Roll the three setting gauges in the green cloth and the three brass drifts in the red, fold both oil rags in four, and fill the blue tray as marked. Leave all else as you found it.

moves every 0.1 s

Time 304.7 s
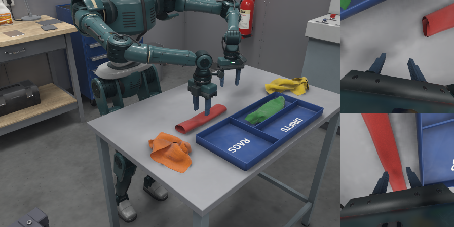C529 R524651521501600500568499426048e451584519 L561649580500600500401500484060e569578654

R489500494500500501506 L493500485500516500504
R489500494 L493501484500516500500e498499482
R489499494500500500506 L493501484500516500504e498498483
R490499494 L493501484500516500500e498498485
R490500494500500500505 L492501485500516500503
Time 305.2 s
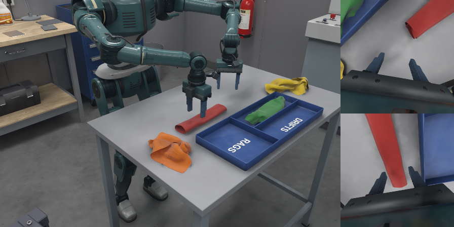C529 R519651518500600500568500426064e446584515 L558650572500600500401500513071e568578645

R491500495 L492501484500516499500
R491500494500500500506 L492501483500516499504
R491500494 L492501483500516500500
R492500494500500500505 L492502483500516500504
R493502496 L492503483500516500500
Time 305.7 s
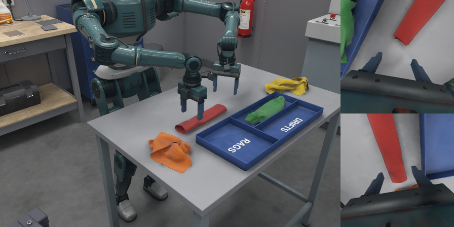C529 R515651515500600500568499427076e441584513 L554650563500600500409500541079e566579636

R493503495500500500506 L492505483500516500505
R493505495 L491506482499516500500
R494506495500500500504 L491508482499516500503
R494508496 L492508483500515500500
R495507496500500500503 L493508484500513500500
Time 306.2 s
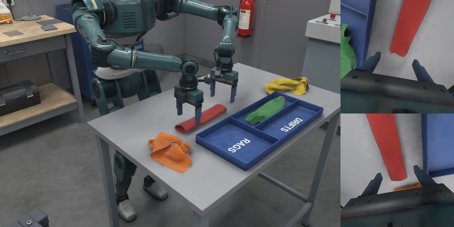C529 R511654512500600500568500427089e438585511 L550654554500600500424500565087e562581627

R496506497 L493507486500511500500
R497505498 L494506489500509500500
R498504499 L496504493500506500500
R499502499 L498503496500503500503
hold
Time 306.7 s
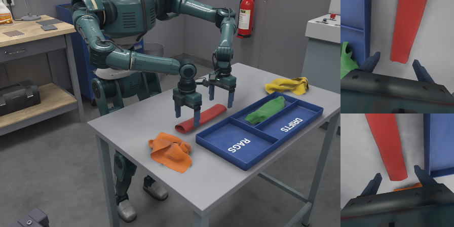C529 R510656511500600500568499427089e437586511 L548657549499600500432499574090e560582621

hold
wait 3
R500502500 L500501500
R500504500500500500497 L500504500500500499496
R499507500 L499508501
R498510501 L498511502500500500495
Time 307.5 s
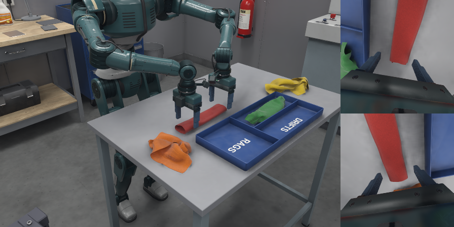C529 R510657511500600500568499427086e437586511 L547658549500600500432500574086e559583621

R498512501500501501500 L498513502
R498513500500501501496 L498514502
R499511500 L499512501
R498509501 L499509501
R499506501 L499506501499501499500
